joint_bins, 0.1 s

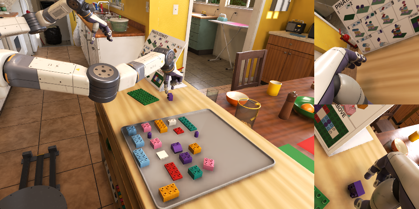R joints 74 42 -65 55 71 -58 1, 745 -371 63, 0 0 -100, 99 16 0, 25, tips 15 19 124, 15 75 126, 6 43 75, -10 40 66, -21 39 60. L joints 90 18 -66 88 55 -97 60, 624 32 248, 0 0 -100, -100 0 0, 96, tips 15 12 123, 21 -106 124, 4 -106 125, -13 -107 122, -28 -104 102. Torso joints 705. Camera 29 -944 495, 64 59 -50, 69 -72 4

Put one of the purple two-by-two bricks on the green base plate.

128 128 127 130 126 130 118 67 128 128 128 128 128 128 128 128 128 128 128 128 128 128 128 128 128 128 128 128 128 128 255 128 128 128 128 128 128 128 128 128 128 128 128 128 128 128 128
